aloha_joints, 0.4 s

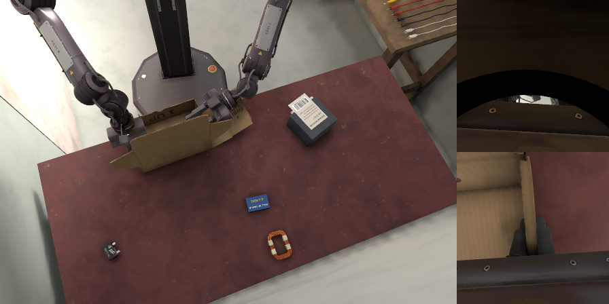R joints 34 24 -55 62 -32 -38 66, 590 -149 850, 40 8 -91, 23 -97 1, 9. L joints 47 28 -115 52 33 35 -116, 528 47 896, 35 -90 -28, 94 33 11, 40. Torso joints 917. Base. Camera 1031 51 1975, -34 8 -94, 15 99 3
[0.826, 0.488, -2.008, 0.905, 0.583, 0.609, -2.025, 0.36, 0.589, 0.424, -0.952, 1.078, -0.566, -0.668, 1.149, 0.08, 0.917, 0.000, 0.000, 0.000]

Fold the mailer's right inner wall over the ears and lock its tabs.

[0.812, 0.474, -2.000, 0.868, 0.580, 0.629, -2.020, 0.37, 0.610, 0.370, -1.022, 0.973, -0.461, -0.685, 1.090, 0.08, 0.916, 0.000, 0.000, -0.001]
